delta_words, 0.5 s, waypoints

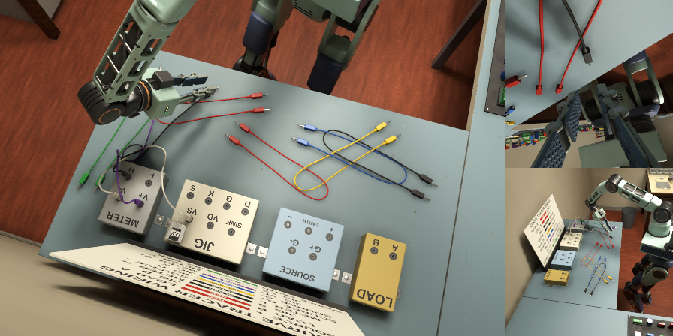R -130 890 487, 60 64 48, -61 -1 79, 26. Base. Camera 1772, -1 95 30, 100 1 0

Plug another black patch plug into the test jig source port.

R left 8 down 60 away 8 tipnear 1
